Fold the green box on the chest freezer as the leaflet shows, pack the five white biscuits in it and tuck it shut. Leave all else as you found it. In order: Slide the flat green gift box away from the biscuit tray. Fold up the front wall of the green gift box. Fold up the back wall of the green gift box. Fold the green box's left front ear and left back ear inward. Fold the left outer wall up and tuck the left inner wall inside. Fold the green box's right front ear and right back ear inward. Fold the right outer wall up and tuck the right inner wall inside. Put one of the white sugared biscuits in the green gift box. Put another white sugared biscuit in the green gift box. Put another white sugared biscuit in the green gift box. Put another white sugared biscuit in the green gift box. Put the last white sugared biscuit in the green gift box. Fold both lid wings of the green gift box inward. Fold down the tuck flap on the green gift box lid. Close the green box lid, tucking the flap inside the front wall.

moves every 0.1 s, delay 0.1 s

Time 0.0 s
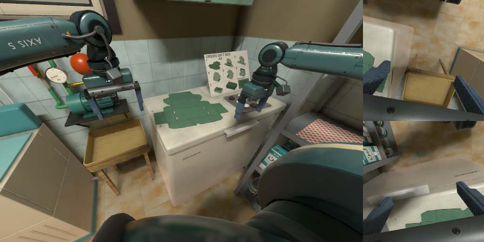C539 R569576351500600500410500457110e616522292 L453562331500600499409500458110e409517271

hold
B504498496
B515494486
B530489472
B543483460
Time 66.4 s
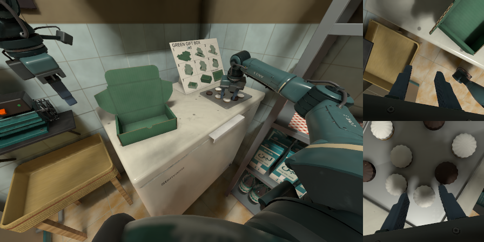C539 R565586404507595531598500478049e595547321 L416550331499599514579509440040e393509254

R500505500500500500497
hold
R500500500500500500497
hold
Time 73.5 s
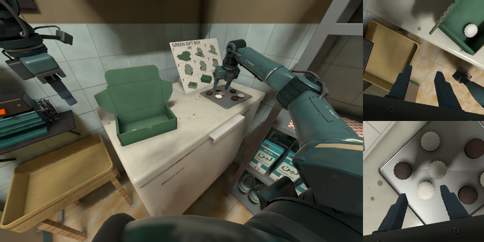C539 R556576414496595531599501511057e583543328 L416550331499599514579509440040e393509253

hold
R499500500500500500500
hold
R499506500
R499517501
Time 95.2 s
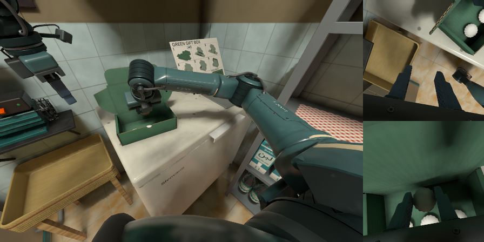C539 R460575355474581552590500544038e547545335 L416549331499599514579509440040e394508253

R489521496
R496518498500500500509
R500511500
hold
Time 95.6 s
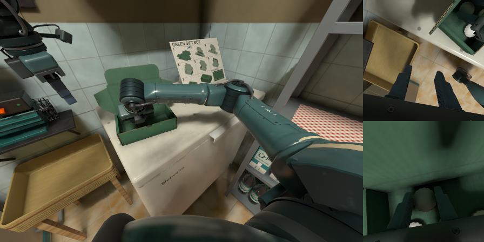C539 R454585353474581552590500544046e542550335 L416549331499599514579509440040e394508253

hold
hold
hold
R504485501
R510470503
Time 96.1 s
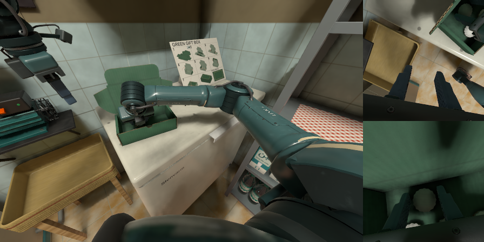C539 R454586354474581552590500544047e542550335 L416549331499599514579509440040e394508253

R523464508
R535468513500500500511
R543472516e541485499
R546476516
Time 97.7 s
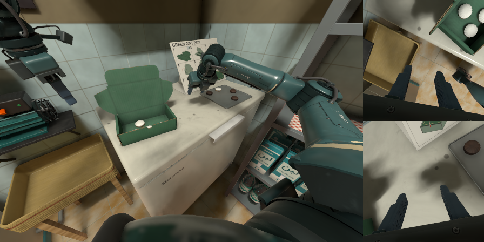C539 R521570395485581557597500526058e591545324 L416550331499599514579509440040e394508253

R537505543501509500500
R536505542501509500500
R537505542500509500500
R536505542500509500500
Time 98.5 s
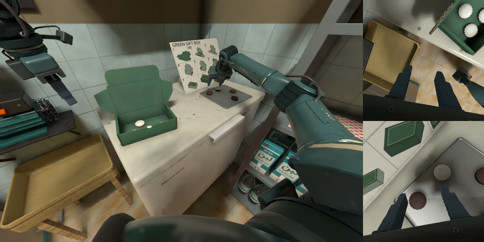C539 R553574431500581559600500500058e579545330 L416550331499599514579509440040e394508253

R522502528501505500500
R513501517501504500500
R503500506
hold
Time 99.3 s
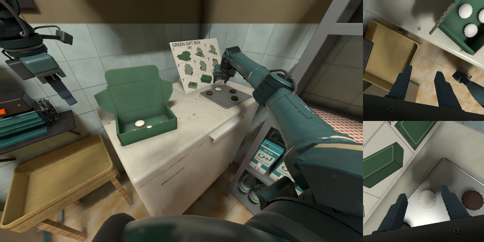C539 R561576440504580559600500493058e568543333 L416550331499599514579509440040e394508253

hold
R501512501
R501523502
R501526501500500499500
R500520500500500500497
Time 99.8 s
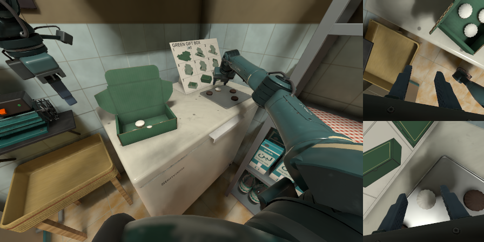C539 R562580440504580559600500493058e568545333 L416550331499599514579509440040e394508253

R500514500
R500510500500500500497
hold
R500501500500500500497
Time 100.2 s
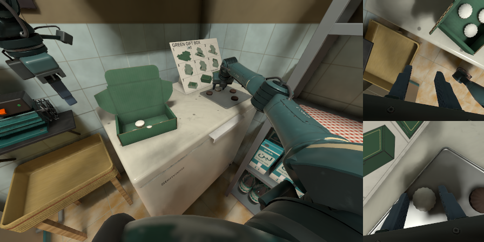C539 R561587440504580559600500493052e569548333 L416550331499599514579509440040e394508253

hold
R500500500500500500497
hold
R501500500500500500497
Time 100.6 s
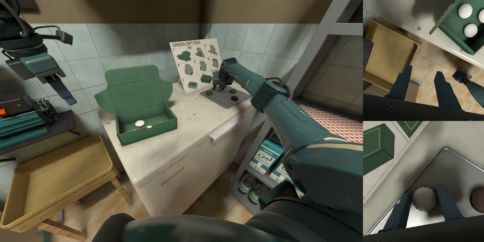C539 R561587440504580559600500493046e569548333 L416550331499599514579509440040e394508253

hold
R500500500500500500497
hold
R500500500500500500497
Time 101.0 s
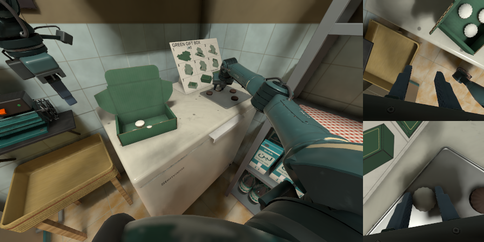C539 R562587440504580559600500493040e569548333 L416550331499599514579509440040e394508253

R500500500
R500499500500500500497
R499485500
R499467499
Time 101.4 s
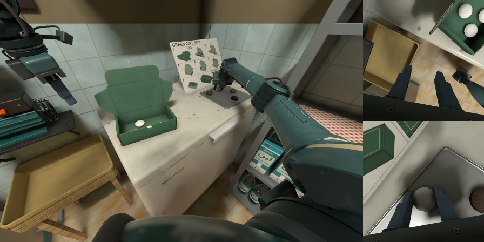C539 R562587440504580559600500493038e569547333 L416550331499599514579509440040e394508253

R492463491500498500497
R484472481500496500500
R475484471500494500500
R468492462500493500500
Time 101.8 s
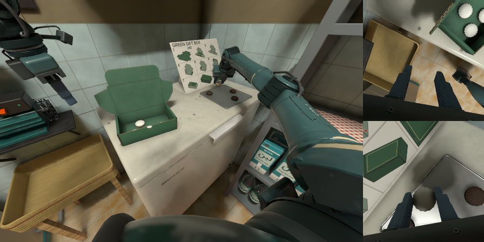C539 R558574436502580560600500496038e574544332 L416550331499599514579509440040e394508253

R463496457499491500500
R462498456499491500500
R462497457499491500500e518498492
R462497457499491500500
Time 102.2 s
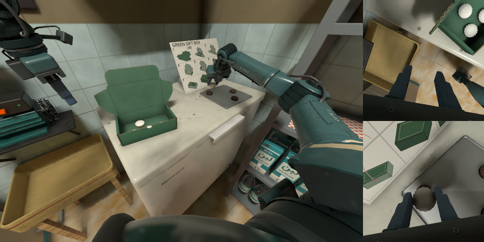C539 R544571420496580560600500508038e587546326 L416550331499599514579509440040e394508253

R462497457499491500500
R462498457499491500500
R462497457498491500500
R463496457499491501500
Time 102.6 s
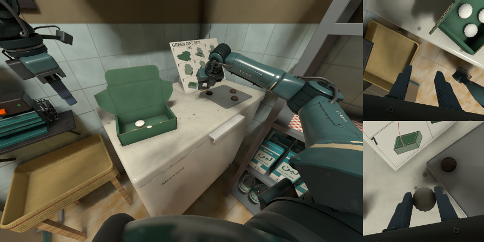C539 R526569400488580558598499522038e591545324 L416550331499599514579509440040e394508253

R462496457499491501500
R462497457499491500500
R462496458499491500500
R462496459499491500500e486495507
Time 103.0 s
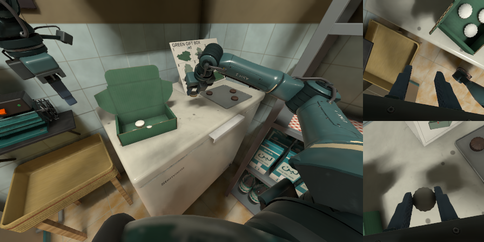C539 R512568384481581556594500533038e589545325 L416550331499599514579509440040e394508253

R460497463499492500500e480493510
R457498467500494500500
R453499474
R450500480499498500500
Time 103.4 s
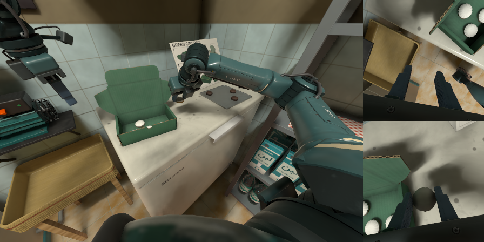C539 R495567368475581553590500543038e580543329 L416550331499599514579509440040e394508253

R451503484
R454507487
R464519491
R477533496
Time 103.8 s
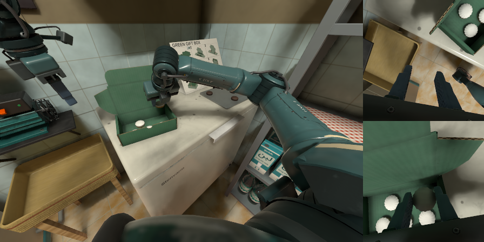C539 R474568360474582552590500545038e561543335 L416550331499599514579509440040e394508253

R488537499
R493532500
R496525500
R499520500501500500511
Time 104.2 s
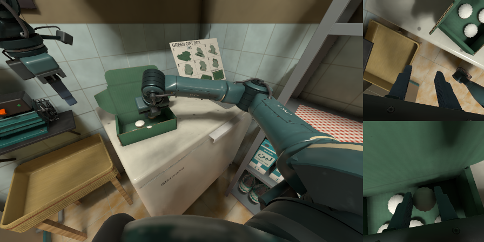C539 R467583359474582552590500545038e555550335 L416550331499599514579509440040e394508253

R500512500
R500505500
hold
hold
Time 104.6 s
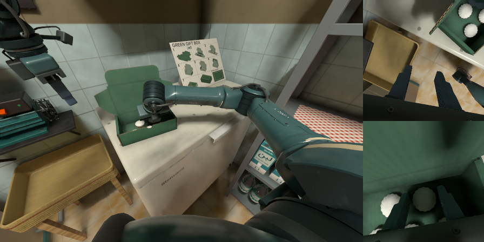C539 R467587359474581552590500544049e556552335 L416550331499599514579509440040e394508253

hold
R501484500
R503467500e502482501
R509455500e506476501
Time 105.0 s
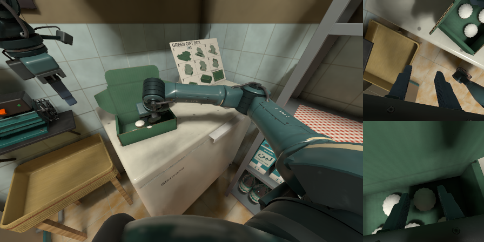C539 R467581359474581552590500545049e556549335 L416550331499599514579509440040e394508253

R517455501499500500500e513477499
R527466503497495497500
R535479504495489494500
R540488505493486492500
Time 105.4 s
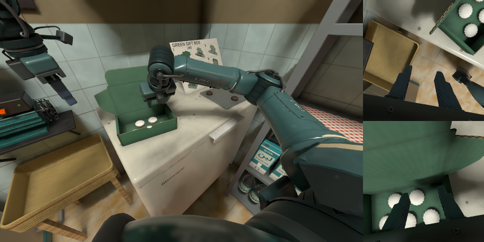C539 R478566360474584547586498551049e565541334 L416550331499599514579509440040e394508253

R541492506492485491500
R542493507492485490500
R541493508493484491500
R534492510494484492500
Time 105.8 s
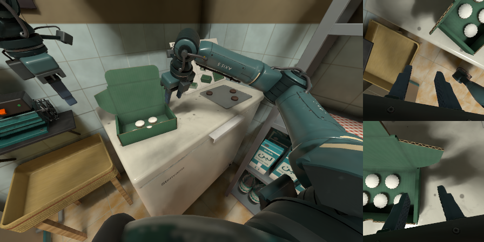C539 R493563363476591534574494567049e574540331 L416550331499599514579509440040e394508253

R527491511494484493500
R517492511496483495500
R510493510497482498500
R506493511498481499500
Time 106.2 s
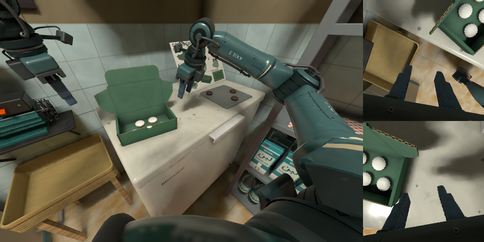C539 R503560367477595522555494583049e580539329 L416550331499599514579509440040e394508253

R504492512498481500500
R502492512499481500500
R501492512499481499500 L500500501501501499500
R500492512498481499500 L502502506502507496500
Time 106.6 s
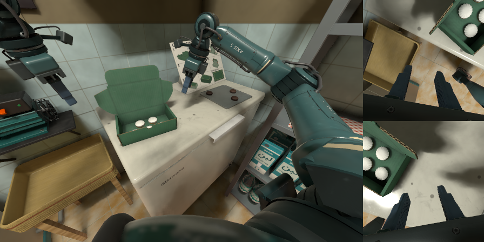C539 R505556373473595512526496596049e577538330 L416550331499599514579509439040e393508253

R498493511498481500491 L504505512503513492500
R496495510499481501500 L505507515503515491500
R494495510499481501500 L505506515503516490500
R492496508499481502500 L506505515503516490500
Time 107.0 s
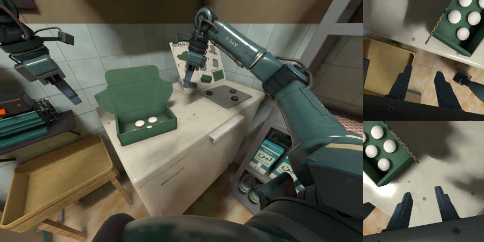C539 R504554377470595503502498600040e572537332 L418552336512598517568504427040e393512255

R489497507499481503500 L506506515504516490500
R487499506499481504500 L506506515504516491500
R485499505499482504500 L504506513503515491500
R484500505499482504500 L503504508502509494500
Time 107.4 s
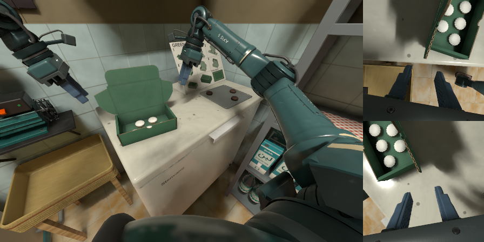C539 R498553380467594491472499596040e562535334 L421555343532593516547499412040e394520262

R485500504499483503500 L501501503501503498500
R491500502499489502500
R497500501
hold
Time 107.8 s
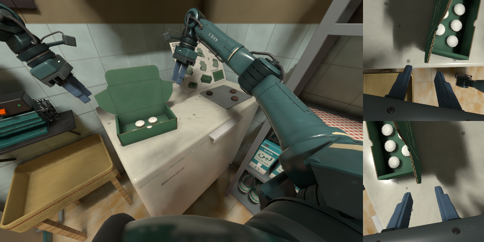C539 R494553381466593484456499590040e554533334 L421555344534593516544499410040e395521262

L500500500
R499501499500500500480 L501501500500500500480
R495507497 L505508503
R490514495 L510515505
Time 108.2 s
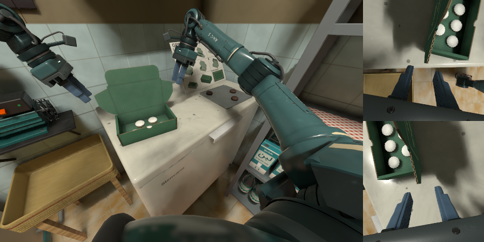C539 R493554380466593485456499590040e554534335 L422556344534593516544499410026e395521263

R487519494 L514519507
R487517493 L513517506
R492511495 L508510504
hold
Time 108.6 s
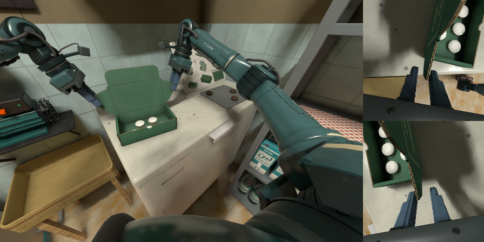C539 R489560378466593484456499590020e555538335 L427562346534593516544499410020e396524265

hold
R500500500500500500480 L500500500500501500480
hold
L500500500500500500500
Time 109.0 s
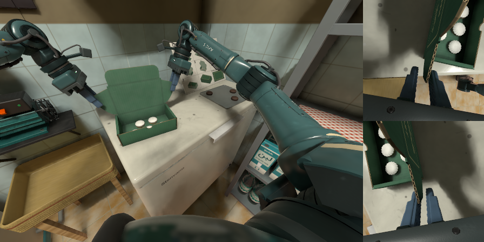C539 R489561378466593484456499590003e555538335 L427563347534593515543499410010e396524265

hold
hold
hold
R500500500500502500500 L500500500500499500500
R500500498500508500500 L501500498500492500500
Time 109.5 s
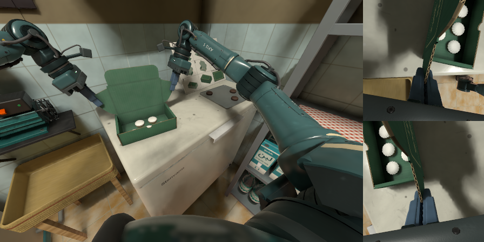C539 R489561378466593484456499590003e555538335 L427563347534593516544499410002e396524265

R501500495500516500500 L503500495500485500500
R501500493500519500500 L504500494500482500500
R501500493500520500500 L504500495500481500500
R500500494500520500500 L505500495500481500500e495489490
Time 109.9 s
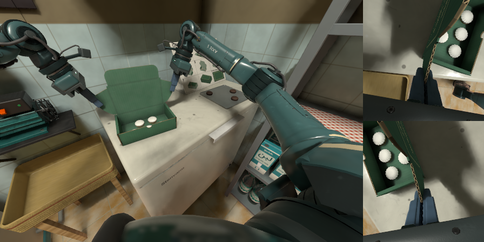C539 R489560376463593492477499597003e562540334 L428563345530593522562499421002e392522260

R500500493500520500500 L505500495500481500500
R499500493500520500500 L506500496499481500500
R498500493500520500500 L506500497499481500500
R498500493500520500500 L506500497499481500500
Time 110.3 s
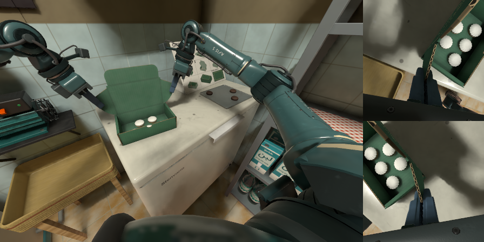C539 R489560373462592502503499600003e567541333 L429562343524593529579499439002e390519257

R497500493501520500500e508496498 L506500497500481500500
R497500494501519500500 L507500497500481500500
R496500494500519500500 L507500498499481500500
R496500494500520500500 L507500499499481500500
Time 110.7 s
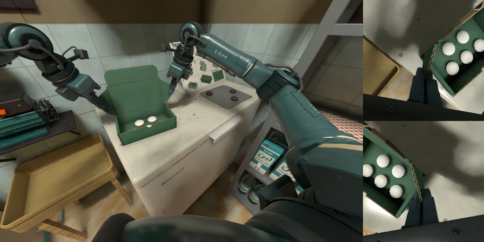C539 R488561370464592514535499594003e570540333 L432563341513593535594499466002e392513255

R495500494500520500500 L507500499499481500500
R495500495500520500500 L508500499499481500500
R494500495501519500500 L508500500500482500500
R494501494502519501500 L508500500500482500500
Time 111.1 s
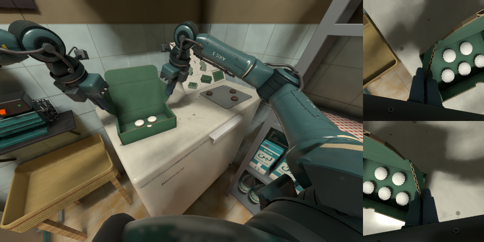C539 R486560368469592523561500579003e569539333 L435563341503593537600499494002e396509256

R494501494503519502500 L507501500500481500500e516487505
R494502494503519503500 L508501501501481500500
R495503494505518503500 L508502501502482501500
R496505493508516505500 L508502500504483501500
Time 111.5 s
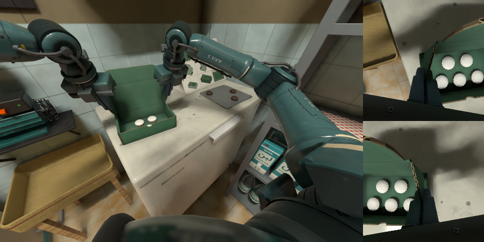C539 R484560365475590535581500559003e567538333 L438563341491592538598500522002e402503258

R498508492511513508500 L508503499506484502500
R499511492513510509500 L509505498509485503500
R500513493514508509500 L509507497512487504500
R501514493515505509500e514508496 L507508496514491505500
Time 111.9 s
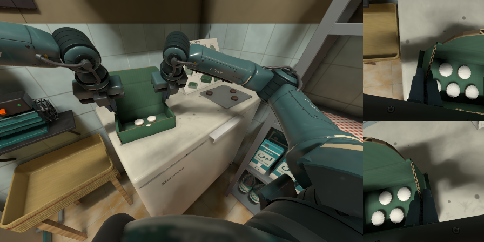C539 R483563362473580554590501543003e571541332 L441565340478586545590501544002e408498259

R502516494516502508500e516511496 L506509496514494506500
R503516494516500508500 L505510495515496507500
R503517495515498507500 L504510495516498508500
R504517496516497506500 L504511495515500509500
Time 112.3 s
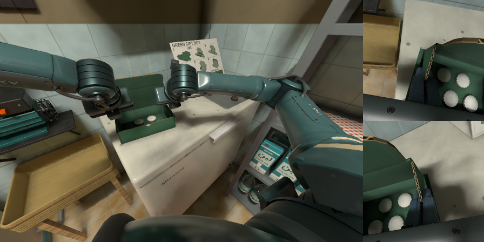C539 R484566360466562571591503540003e576545331 L442568339467574559586498551002e412495259

R504516497515496505500 L503511496515501510500e518499509
R502512498509497502500 L502511496515503510500e518502511
L501510497514504510500e516505513
L501506499509503507500
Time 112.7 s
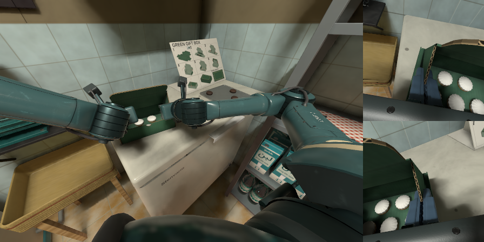C539 R485571358459542581589501545003e582552328 L443573336459551576587498548002e420495263

R500501501500500499500
hold
hold
L501500500499500500518
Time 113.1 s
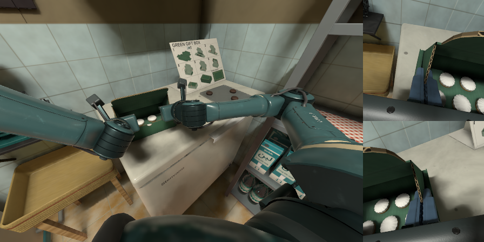C539 R485572358459542581589501545003e582552328 L443574336458544579588499547002e421496265

L502498499
L502496499
L501495497
L505494489498501499500
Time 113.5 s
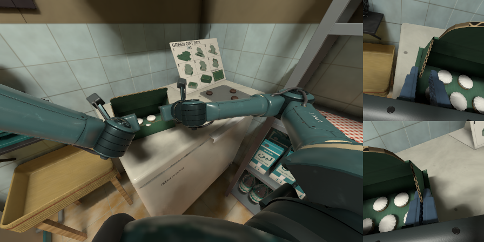C539 R485572358459543581589501545003e582552328 L444573335458545579588499547020e422495264

L510493480497501499500
L513493476496501499500e503488489
L512493476495501500530
L507491480492504503500
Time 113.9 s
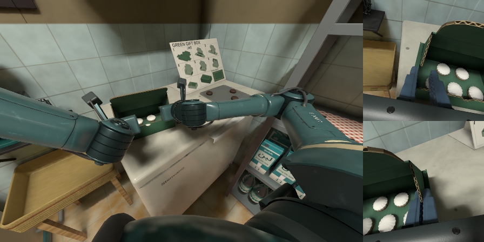C539 R485572359459543581589500545003e582552328 L448570327460549577589500546020e422490259

L502489483490507507500
L500488485488509510500
L500488486488510510500
L500488489488510510500e497487479
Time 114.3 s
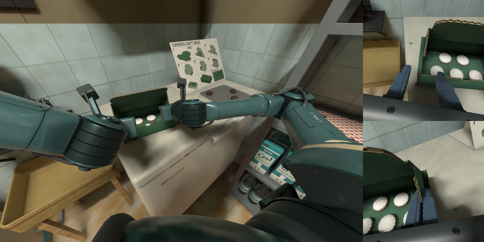C539 R485572359459543581589500545003e582552328 L449566320462556574592513537048e420486253

L500487491488510510500
L502485494489511510500
L503484497489511510500
L503482501489512510500
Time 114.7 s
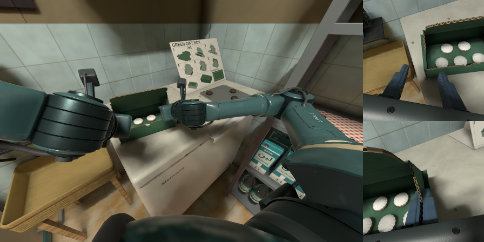C539 R485572359459543581589500545003e582551328 L450561316464562570593532519050e419481245

L504482504489512509500
L505481506490512509500
L506481507490513509500
L505481507489513509500
